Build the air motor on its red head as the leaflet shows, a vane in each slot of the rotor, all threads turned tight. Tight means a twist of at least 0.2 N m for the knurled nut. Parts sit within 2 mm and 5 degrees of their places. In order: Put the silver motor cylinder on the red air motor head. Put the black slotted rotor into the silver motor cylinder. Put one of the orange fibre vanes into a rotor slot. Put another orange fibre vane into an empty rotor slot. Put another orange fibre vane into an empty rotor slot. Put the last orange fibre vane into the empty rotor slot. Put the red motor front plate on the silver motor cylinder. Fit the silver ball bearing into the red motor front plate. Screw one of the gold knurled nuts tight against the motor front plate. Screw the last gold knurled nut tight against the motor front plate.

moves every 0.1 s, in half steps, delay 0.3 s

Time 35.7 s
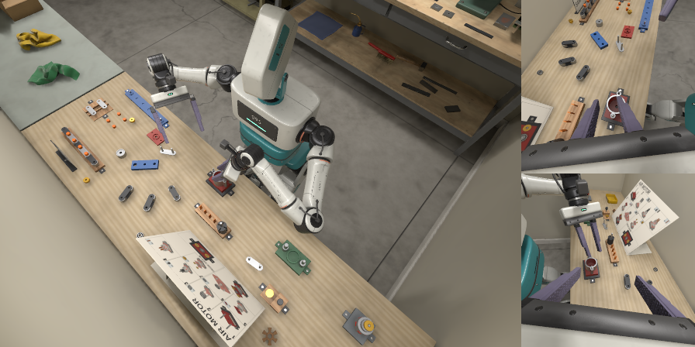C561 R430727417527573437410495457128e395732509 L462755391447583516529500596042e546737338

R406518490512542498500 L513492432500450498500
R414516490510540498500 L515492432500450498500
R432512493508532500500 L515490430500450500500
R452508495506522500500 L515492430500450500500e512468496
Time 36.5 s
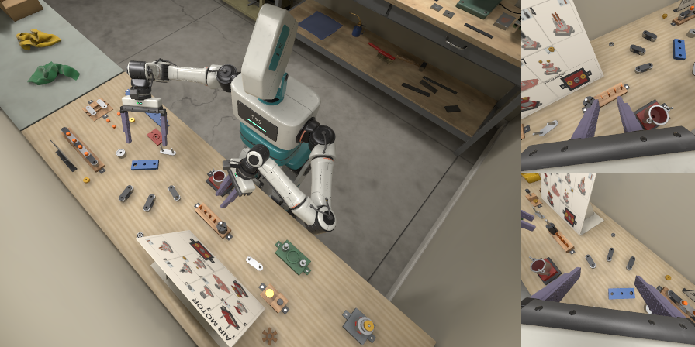C561 R394734413495582443400501509128e394730507 L468751360451584475454500589042e554728336

L501536460500476500500
L492536480
L494524492
hold
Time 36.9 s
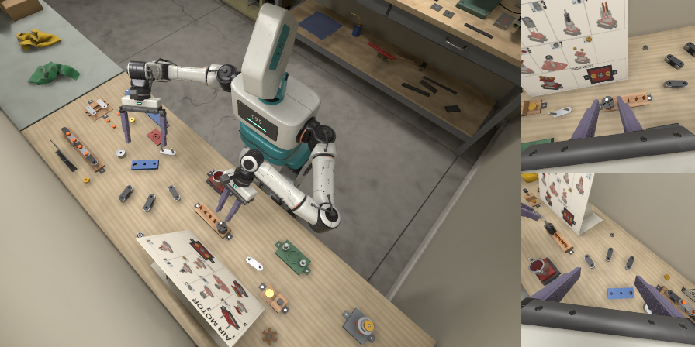C561 R394734413495582443400500509128e395729507 L470754347462584461429500570042e556722335

hold
hold
hold
L496518496
L492536492
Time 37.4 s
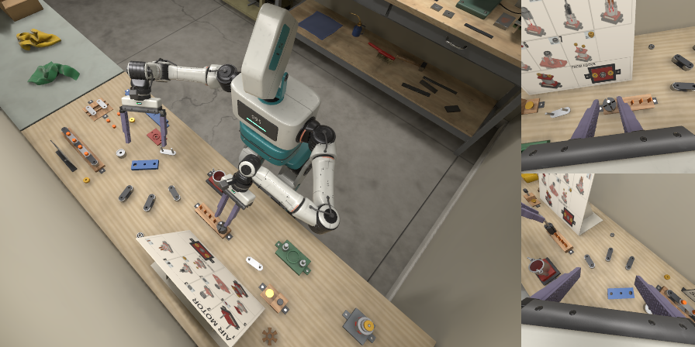C561 R394734413495582443400500509128e395729507 L469758345462584460428500569042e556725335

L492540490
L492534492
L494524496
L498514498
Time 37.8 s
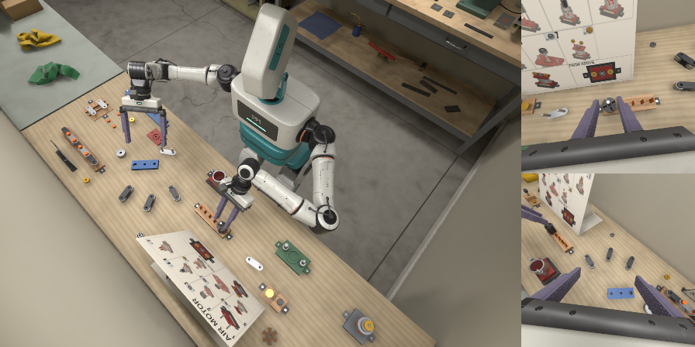C561 R394734413495582443400500509128e395729507 L468763344462584460428500569042e557727335

hold
hold
L500498500500498500460
L500498498500498500460
